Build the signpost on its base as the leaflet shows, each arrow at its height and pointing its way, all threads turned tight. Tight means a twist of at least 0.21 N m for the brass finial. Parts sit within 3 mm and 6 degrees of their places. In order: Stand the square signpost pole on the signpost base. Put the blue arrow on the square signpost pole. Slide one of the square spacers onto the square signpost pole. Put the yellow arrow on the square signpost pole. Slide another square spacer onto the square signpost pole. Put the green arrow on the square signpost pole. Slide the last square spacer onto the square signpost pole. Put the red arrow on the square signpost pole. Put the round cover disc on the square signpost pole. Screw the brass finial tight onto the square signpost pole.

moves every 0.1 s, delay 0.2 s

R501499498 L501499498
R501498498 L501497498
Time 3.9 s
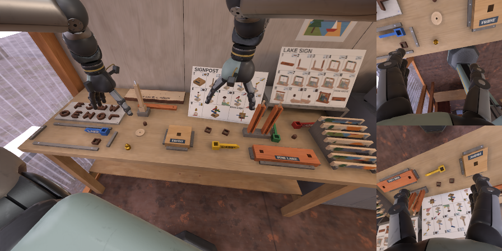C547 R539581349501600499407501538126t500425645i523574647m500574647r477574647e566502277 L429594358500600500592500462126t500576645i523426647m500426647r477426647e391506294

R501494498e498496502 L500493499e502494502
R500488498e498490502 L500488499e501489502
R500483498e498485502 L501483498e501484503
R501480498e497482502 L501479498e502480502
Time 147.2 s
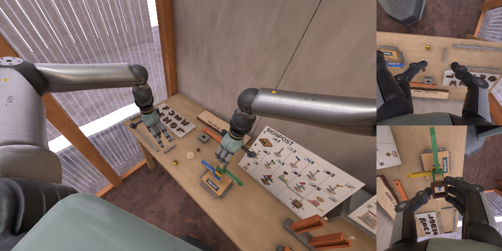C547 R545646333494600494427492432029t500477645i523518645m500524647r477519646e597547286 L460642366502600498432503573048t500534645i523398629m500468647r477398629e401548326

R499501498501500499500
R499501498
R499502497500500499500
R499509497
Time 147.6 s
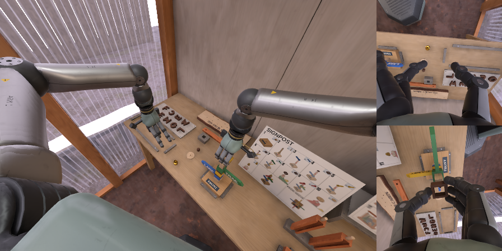C547 R544647332494600495427493432029t500477645i523518645m500524647r477519646e597547286 L460642366502600498432503573048t500534645i523398629m500468647r477398629e401548326

R500514498
R501514499
R501511499
R500508498
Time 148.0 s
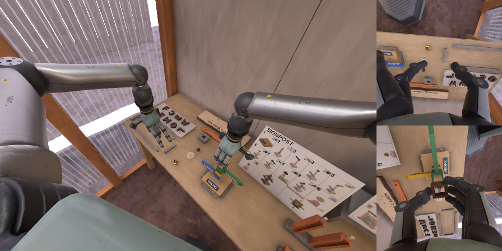C547 R544651332495600495427493432029t500477645i523518645m500524647r477519646e596550288 L460642366502600498432503573048t500534645i523398629m500468647r477398629e401548326

R500505498
R500504498
R501504498
R501504499
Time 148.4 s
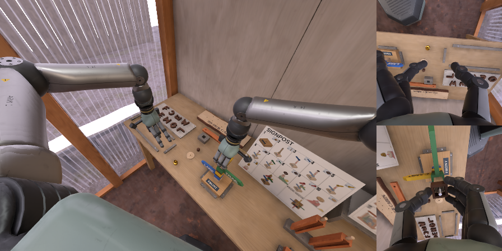C547 R544654332495600495427493432029t500477645i523518645m500524647r477519646e595552288 L460642366502600498432503573048t500534645i523398629m500468647r477398629e401548326

R501505499
R501505498
R501506498
R501508498
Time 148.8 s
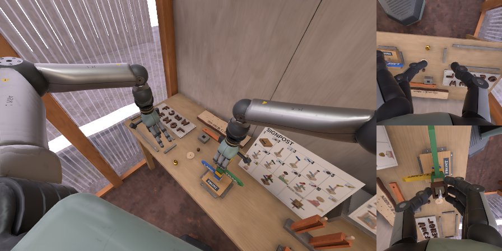C547 R544657332495600495427493432029t500477645i523518645m500524647r477519646e595554288 L460642366502600498432503573048t500534645i523398629m500468647r477398629e401548326

R500510498
R500511499
R501511499
R501508499
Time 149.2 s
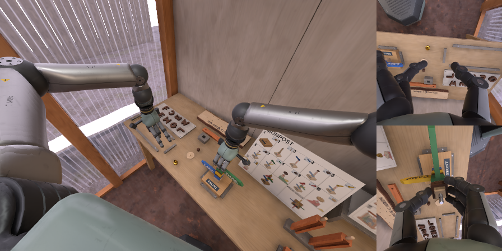C547 R544661332495600495427493432029t500477645i523518645m500524647r477519646e595557288 L460642366502600498432503573048t500534645i523398629m500468647r477398629e401548326

R500505498
hold
R501501498
R501501498
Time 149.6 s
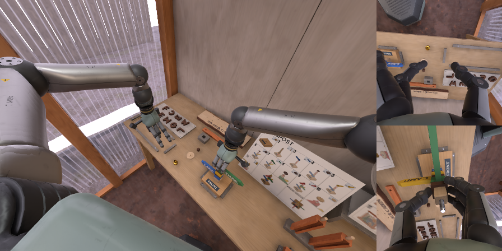C547 R544664332495600495427493432029t500477645i523518645m500524647r477519646e594558289 L460642366502600498432503573048t500534645i523398629m500468647r477398629e401548326

hold
Rt500507499m500491498r500499500
Rt500502499m500497499
R501500498t500499500i500501500m500501500r500501500
hold
Rt500499500i500502500m500501500r500501500
Rt500499500i500502500m500501500r500502500
Rt500497500i500504500m500503500r500504500
Rt500493500i500510501m500507500r500510500
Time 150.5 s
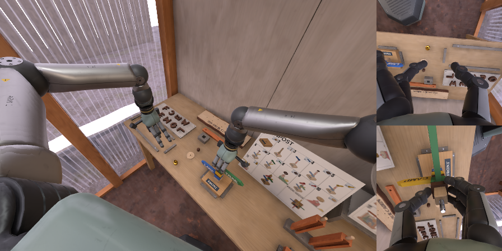C547 R544664332495600495427493432033t500476645i523519645m500526647r477520646e594558289 L460642366502600498432503573048t500534645i523398629m500468647r477398629e401548326

Rt500491500i500515501m500508499r500515500
Ri500514501m500505499
Ri500507501m500502500r500505501
Ri500501500
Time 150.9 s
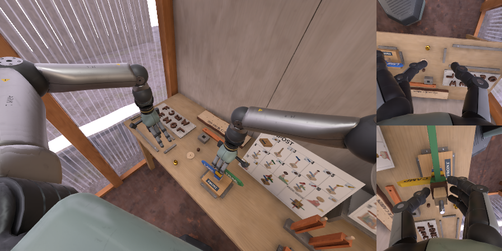C547 R544664332495600495427493432043t500470645i523527646m500531647r477528646e594558289 L460642366502600498432503573048t500534645i523398629m500468647r477398629e401548326

R500498498t500497500i500501500m500501500r500500501
R500490498t500494500i500504500m500504500r500504500
R501480498t500491500i500508500m500508500r500507500
R501471497t500489500i500510500m500511500r500510500
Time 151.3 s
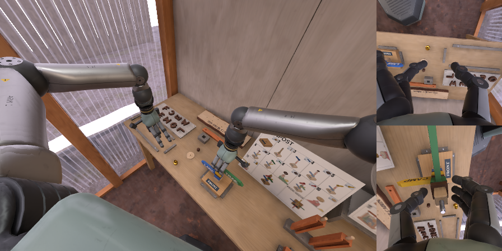C547 R544664332495600495427493432050t500466645i523534646m500534647r477534647e595557288 L460642366502600498432503573048t500534645i523398629m500468647r477398629e401548326

R502467494t500488500i500511500m500512500r500512500e506477496
R507470481t500487500i500512500m500512500r500512500e514479491
R513479466499501500500t500487500i500512500m500512500r500512500
R518495452499502501500t500487500i500512500m500512500r500512500
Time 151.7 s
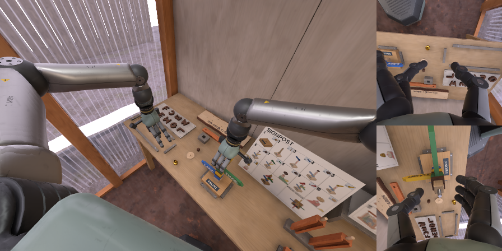C547 R545652330495600495427493432073t500455645i523545647m500545647r477545647e599549286 L460642366502600498432503573048t500534645i523398629m500468647r477398629e401548326

R521509445499502502500t500487500i500512500m500512500r500512500
R522518443499503502500t500488500i500512500m500512500r500512500
R521521444498503501500t500487500i500510500m500511500r500512499
R520523443498503501500t500487500i500508501m500508500r500509500e530513472
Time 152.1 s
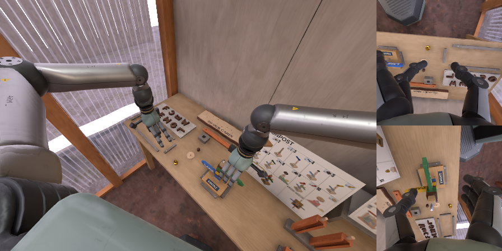C547 R552651310494600495425492434101t500440645i523559647m500559647r477559647e615551275 L460642366502600498432503573048t500534645i523398629m500468647r477398629e401548326

R520522444498504502500t500489500i500509500m500509500r500507500
R522521444498504502500t500494500i500507500r500506500
R525520443498504502500t500497500
R530517445499504502500m500501500
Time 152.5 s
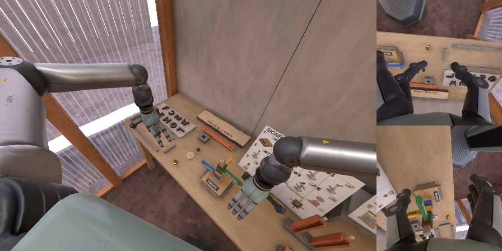C547 R561661286491599493422488439126t500426645i523571647m500572647r477571647e629557260 L460642366502600498432503573048t500534645i523398629m500468647r477398629e401548326

R534514447499504502500
R539510450498504502500
R543507453498505502500
R547504456499505502500
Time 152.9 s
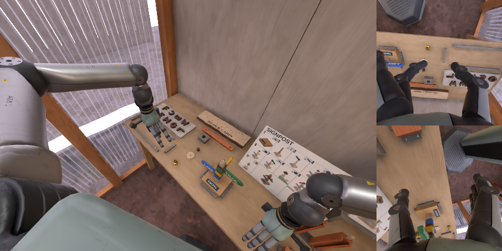C547 R572667265488599492419485443126t500425645i523574647m500574647r477574647e639562241 L460642367502600498432503573048t500534645i523398629m500468647r477398629e401548326

R550501458499504501500
R551500460498504501500
R551500461498505502500
R552501464499505502500
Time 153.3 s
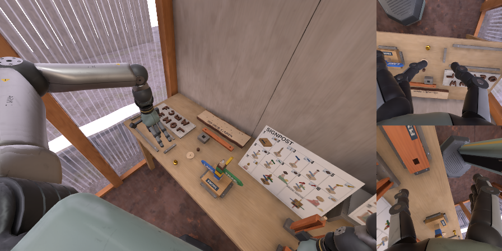C547 R591669246484598491416481449126t500424645i523574647m500574647r477574647e644562204 L460642367502600498432503573048t500534645i523398629m500468647r477398629e400548327

R554504466499504501500
R557507473498504501500
R558510481498504502500
R560515490499504502500
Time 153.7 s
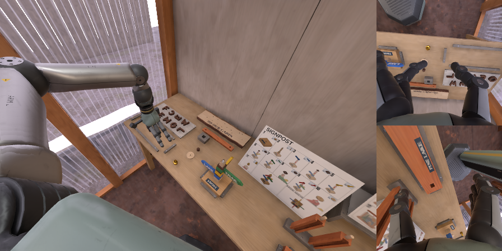C546 R617671229479597490413477456126t500424645i523574647m500574647r477574647e636562174 L460642367502600498432503573048t500534645i523398629m500468647r477398629e401548327

R560518497499504501500
R559519501499503501500
R556518504499503501500
R551517505499503500500
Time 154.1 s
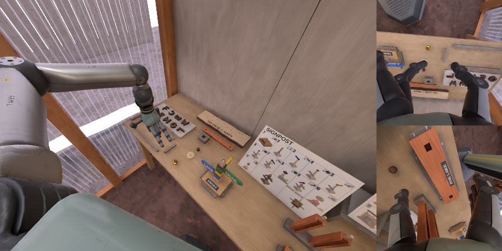C546 R641677226475596490412473461126t500424645i523574647m500574647r477574647e638562178 L460642367502600498432503573048t500534645i523398629m500468647r477398629e401548327

R545516504499502500500
R539513503500502500500
R533511503
R525508502500501499500
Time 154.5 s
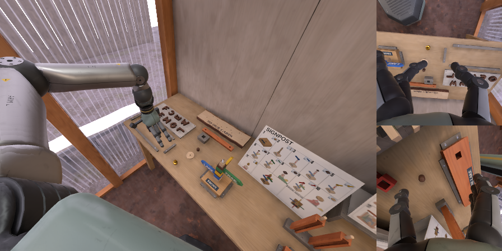C547 R663685227473596489411471465126t500424645i523574647m500574647r477574647e643565196 L460642367502600498432502573048t500534645i523398629m500468647r477398629e400548327

R518506501
R511503501500501499500
hold
R500499499
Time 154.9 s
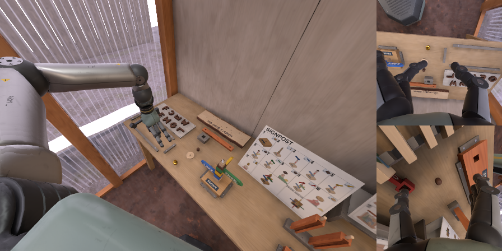C547 R675689229472596490411470466126t500424645i523574647m500574647r477574647e643570208 L460642367502600498432502573048t500534645i523398629m500468647r477398629e400548327

hold
hold
hold
hold
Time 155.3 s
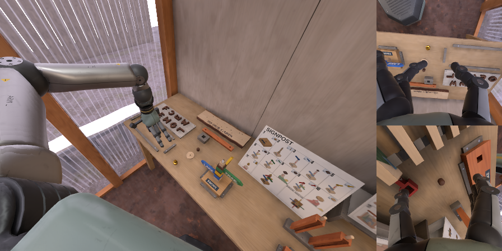C547 R676689229473596490410471467126t500424645i523574647m500574647r477574647e643571209 L460641367502600498432502573048t500534645i523398629m500468647r477398629e400548327

hold
R497498500
hold
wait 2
R497502503500501500500
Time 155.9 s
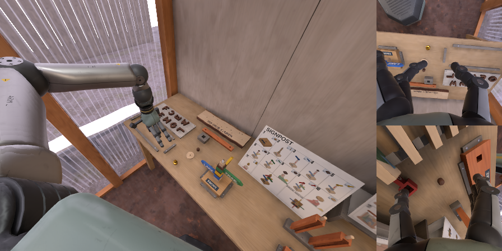C547 R676689229473596490410471467126t500424645i523574647m500574647r477574647e643571209 L460642367502600498432503573048t500534645i523398629m500468647r477398629e400548327

R496506507500503500500
R495508510500505500500
R496509510500506500500
R496511508500506500500
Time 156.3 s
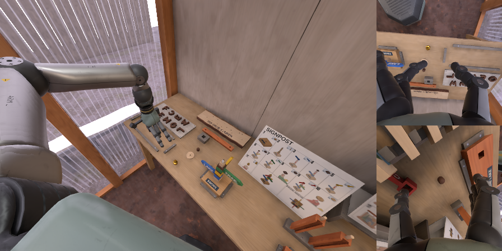C547 R675691231472596491409471470126t500424645i523574647m500574647r477574647e643572210 L460642367502600498432503573048t500534645i523398629m500468647r477398629e400548327

R497512504500506500500
R498511502501504500500
R498508500501503500500
R496504500
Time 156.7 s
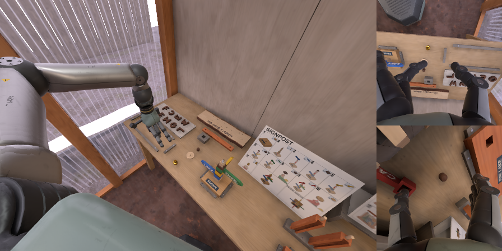C547 R674697234471595493407470478126t500424645i523574647m500574647r477574647e642577214 L460642367502600498432503573048t500534645i523398629m500468647r477398629e400548327

R493501502
R490499504
R487498505
R484498505
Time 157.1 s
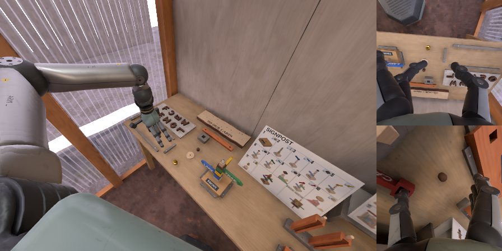C547 R672699235471596494407471480126t500424645i523574647m500574647r477574647e642577213 L460642367502600498432502573048t500534645i523398629m500468647r477398629e400548327

R482499506
R480499507
R479499508
R479499508
